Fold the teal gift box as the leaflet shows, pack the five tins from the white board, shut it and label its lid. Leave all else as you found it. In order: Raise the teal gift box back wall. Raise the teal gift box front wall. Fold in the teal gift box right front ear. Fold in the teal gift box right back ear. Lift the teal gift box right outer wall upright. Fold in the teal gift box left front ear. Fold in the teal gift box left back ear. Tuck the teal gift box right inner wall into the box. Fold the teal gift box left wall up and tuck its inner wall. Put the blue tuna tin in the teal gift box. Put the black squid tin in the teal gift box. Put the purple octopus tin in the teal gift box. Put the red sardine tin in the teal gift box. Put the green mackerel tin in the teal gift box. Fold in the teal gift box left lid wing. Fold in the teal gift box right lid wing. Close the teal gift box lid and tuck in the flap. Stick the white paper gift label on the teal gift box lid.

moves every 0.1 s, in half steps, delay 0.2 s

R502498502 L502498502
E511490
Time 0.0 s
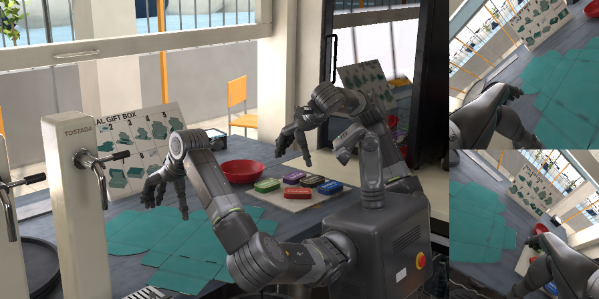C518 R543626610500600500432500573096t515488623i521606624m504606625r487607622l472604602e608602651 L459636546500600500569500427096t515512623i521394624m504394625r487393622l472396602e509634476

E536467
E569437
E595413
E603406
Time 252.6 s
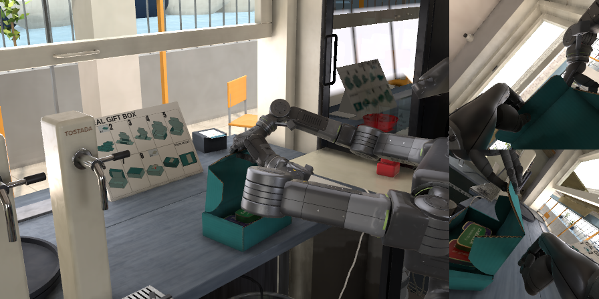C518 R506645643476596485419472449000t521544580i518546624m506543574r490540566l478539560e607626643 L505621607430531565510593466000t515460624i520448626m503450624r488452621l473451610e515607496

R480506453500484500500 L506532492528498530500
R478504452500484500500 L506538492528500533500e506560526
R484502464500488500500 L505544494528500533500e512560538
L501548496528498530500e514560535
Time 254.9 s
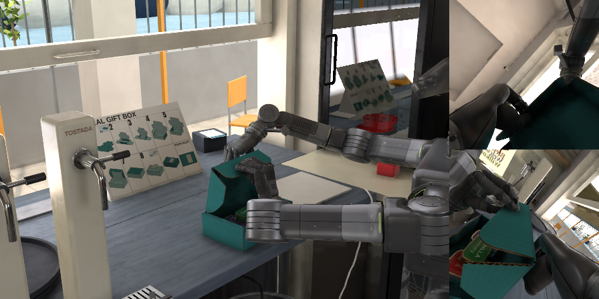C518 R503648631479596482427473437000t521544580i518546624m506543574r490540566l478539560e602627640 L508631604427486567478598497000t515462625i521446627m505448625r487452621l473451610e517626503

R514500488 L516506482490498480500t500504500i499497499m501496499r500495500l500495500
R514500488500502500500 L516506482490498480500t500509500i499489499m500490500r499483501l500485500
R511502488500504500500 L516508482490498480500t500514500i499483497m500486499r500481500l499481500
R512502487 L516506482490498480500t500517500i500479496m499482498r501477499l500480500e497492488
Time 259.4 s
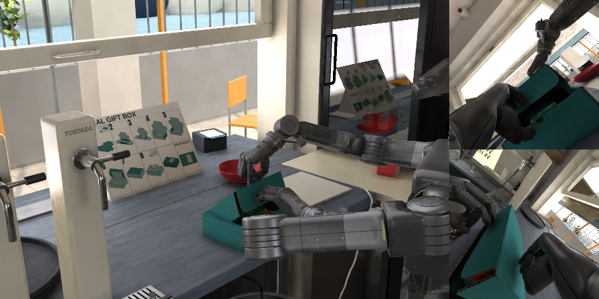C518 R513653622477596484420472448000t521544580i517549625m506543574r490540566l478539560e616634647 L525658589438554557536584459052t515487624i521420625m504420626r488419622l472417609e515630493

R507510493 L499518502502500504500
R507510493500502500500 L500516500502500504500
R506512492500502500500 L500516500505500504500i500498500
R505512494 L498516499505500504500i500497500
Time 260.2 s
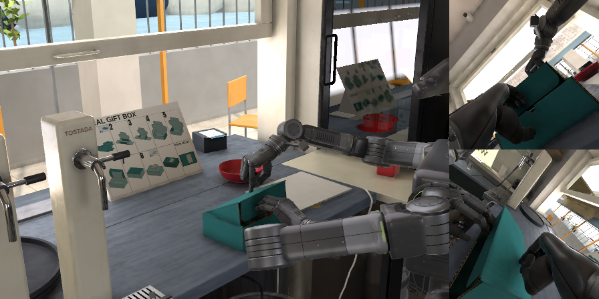C518 R514655621476596486418472450000t521544580i517550625m506543574r490540566l478539560e618636648 L525665589437550559533587462051t515487624i521422625m504421625r488419622l472417609e516636494

L500506497i500495500
L498500499
Ri500502500
hold
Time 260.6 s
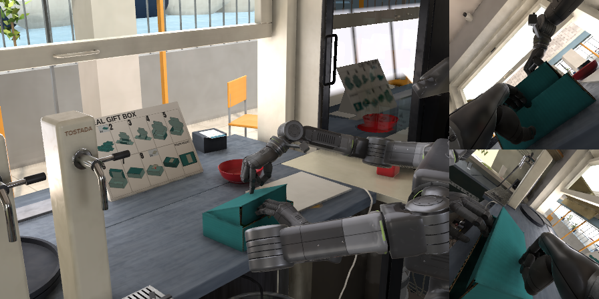C518 R515656621476596486418472450000t521544580i517551625m506543574r490540566l478539560e619636648 L525667589436550559533587462052t515487624i521420625m504420625r488419622l472417609e517637494

hold
R503508492 L502496497
L506496492i501496500
R506510492 L508494489m499498501
R506510492i499503501 L509492487
R506512492 L512492487
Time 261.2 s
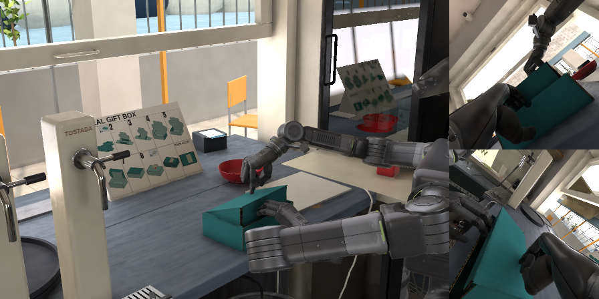C518 R515656621476596486418472450000t521544580i517550625m506543574r490540566l478539560e619636648 L526668588437550559533586462053t515487624i521420625m504419625r488419622l472417609e517637493

R504514491i500502500 L515492483
R504516491i500500499 L520482475e498494496
R503516492i500502500 L522472466i499501500m501501499e494486488
R502514494i500499499 L501456454501506498500i499503500e486464455
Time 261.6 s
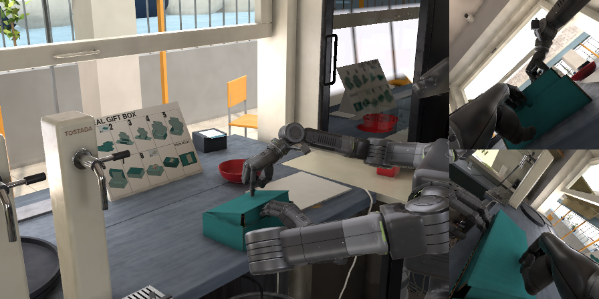C518 R515658620476596485418472450000t521544580i516552625m506543574r490540566l478539560e620637648 L529666586437550559533586462055t515487624i522417625m503418626r488419622l472417609e517638493

R502514494i500498499 L473446446501510498500e481446417
R502514494 L449438441502512497500e482430386
R502514494i501497499 L442438443504514495500e493428377
R504514495i501496500 L439440444504514495500e507434371
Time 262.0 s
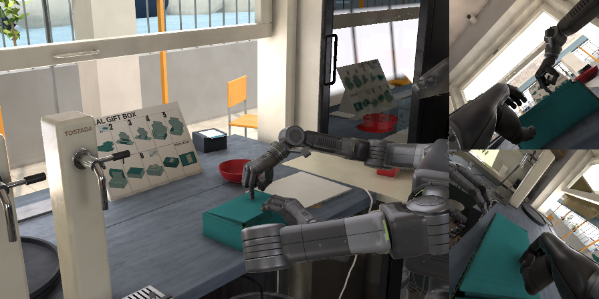C518 R515660620476596485418472450000t521544580i517552625m506543574r490540566l478539560e620638648 L526657576440550563532586461053t515487624i521419625m504419625r488419622l472417609e514628479

R502514497 L446444449504514498500e516442378
R504512498i500496499 L464460464e516464420
R502514497i500497499 Le507484466
R503514500i500496499
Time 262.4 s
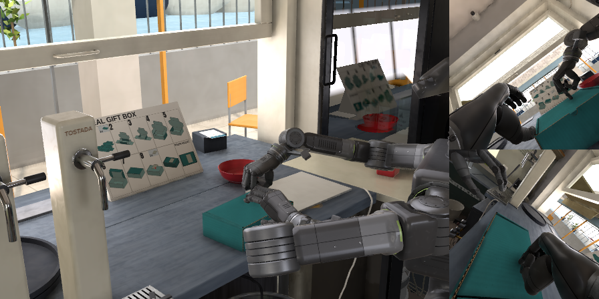C518 R515661619476596485418472450000t521544580i517550625m506543574r490540566l478539560e621639648 L515646567447550569530587460053t515487624i521419625m504419625r488419622l472417609e516617457

R503514500 L500498503500500500500
hold
hold
hold
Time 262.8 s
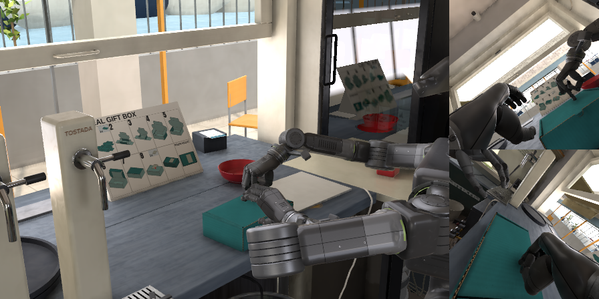C518 R515661619475596485418471450000t521544580i517548625m506543574r490540566l478539560e621639648 L515646567447550569530587460053t515487624i521419625m504419625r488419622l472417609e516617457

hold
hold
L503498502
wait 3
R504492501
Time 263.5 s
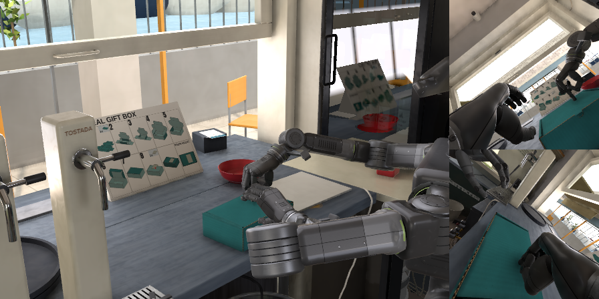C518 R515661619475596485418471450000t521544580i517548625m506543574r490540566l478539560e621639648 L515646567447550569530587460053t515487624i521419625m504419625r488419622l472417609e516617457

R508470503
R515438516i500498499
R529418531500504503500i500501500 L503498500
R549424552503516507500
R565444567506528512500e587476533
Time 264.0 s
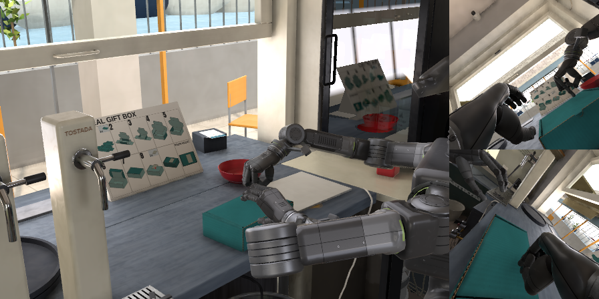C518 R517654621477596486418472450000t521544580i518545623m506543574r490540566l478539560e622634650 L515646567447550569530587460053t515487624i521419625m504419625r488419622l472417609e516617457

R577466581507538517500e617482533
R585480584508544520500
R587486585508546520500
R585490584509548521500
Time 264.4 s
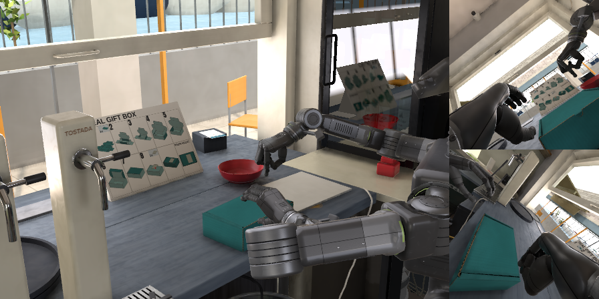C518 R529644635466594495412466466000t521543580i518545623m506543574r490540566l478539560e643631656 L515647567447550569530587460053t515487624i521419625m504419625r488419622l472417609e516617457

R583490583509548521500
R583490583509548521500
R583488583508548520500
R583488583508548520500
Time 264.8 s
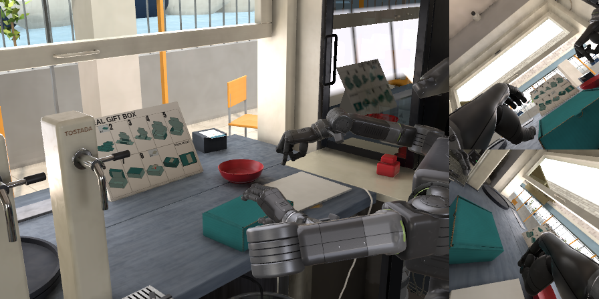C518 R545642653454588514411454493000t521543580i518545623m506543574r490540566l478539560e667628655 L515646568447550569530587460053t515487624i521419625m504419625r488419622l472417609e516617457

R583488583509548521500
R582490581510548520500
R581490583509548521500
R579488582509548521500
